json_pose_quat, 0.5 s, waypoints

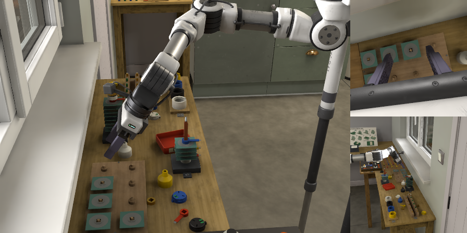R 884 261 134, 57 -1 -83, -1 -100 0, 65. Base. Camera 795 1219 737, -7 -87 -48, -100 8 0
{"arm": {"position": [0.884, 0.261, 0.134], "rotation": [0.003, 0.955, -0.002, 0.296], "gripper": 0.065}, "base": [0.000, 0.000, 0.000]}

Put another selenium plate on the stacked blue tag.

{"arm": {"position": [0.914, 0.262, 0.044], "rotation": [0.004, 0.952, -0.002, 0.306]}}
